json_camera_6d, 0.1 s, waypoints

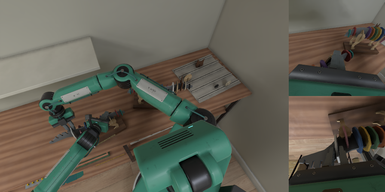R -404 183 830, 20 76 61, 86 -44 26, 15. L -223 105 878, 23 -51 83, 97 17 -17, 0. Base. Camera 994, -4 -55 -83
{"right": {"position": [-0.404, 0.183, 0.830], "rotation": [-0.463, -0.476, 0.748, 0.862, -0.437, 0.256], "gripper": 0.015}, "left": {"position": [-0.223, 0.105, 0.878], "rotation": [0.050, -0.843, -0.536, 0.971, 0.167, -0.172], "gripper": 0.000}, "base": [0.000, 0.000, 0.000]}

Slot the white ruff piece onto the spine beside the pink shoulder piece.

{"right": {"position": [-0.404, 0.184, 0.830], "rotation": [-0.463, -0.477, 0.747, 0.862, -0.439, 0.254], "gripper": 0.013}, "left": {"position": [-0.223, 0.105, 0.879], "rotation": [0.052, -0.846, -0.530, 0.971, 0.168, -0.172], "gripper": 0.000}, "base": [0.000, 0.000, 0.000]}
